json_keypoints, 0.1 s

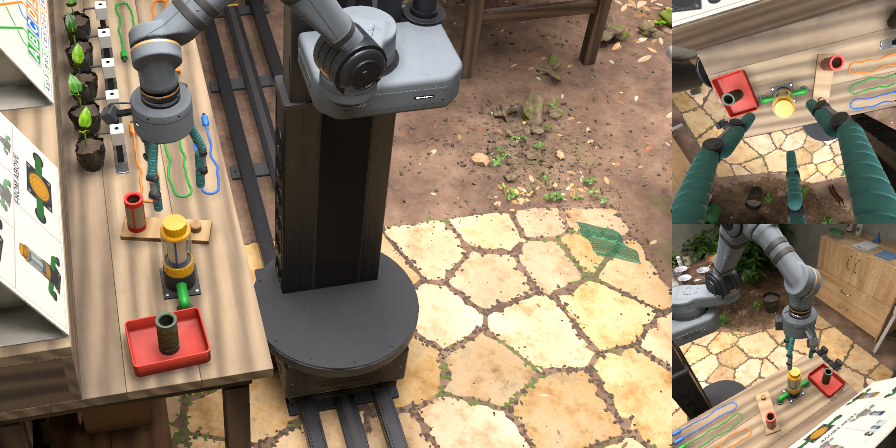R 298 -407 260, 0 1 -100, -87 -49 0, 90. Base. Camera 1629 -484 1494, -68 20 -71, 23 97 5
{"arm": {"points": [298.9, -407.9, 379.9, 346.6, -380.0, 260.0, 250.3, -433.6, 259.9]}, "base": [0.0, 0.0, 0.000]}

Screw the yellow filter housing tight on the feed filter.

{"done": true}
